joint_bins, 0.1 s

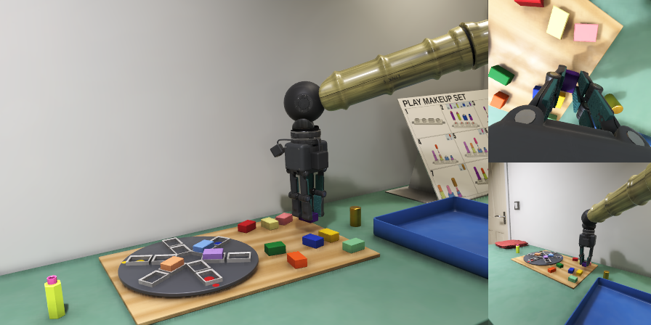R joints 110 36 59 86 109 74 42, 852 -212 60, -1 0 -100, 1 -100 0, 23. Torso joints 498. Camera 142 492 371, 78 -59 -20, -61 -79 -5

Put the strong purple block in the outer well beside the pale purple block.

128 124 131 129 127 131 121 31 128
